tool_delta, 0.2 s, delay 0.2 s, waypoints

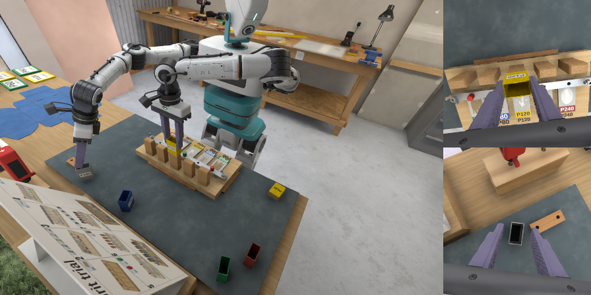R -456 556 534, -34 93 -15, -41 0 91, 49. L -133 496 587, 0 100 0, -85 0 52, 45. Base. Camera 1512, 5 65 76, 100 -8 0

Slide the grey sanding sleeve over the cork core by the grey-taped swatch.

R494501516500499500500 L500500503500500500496 B500500500
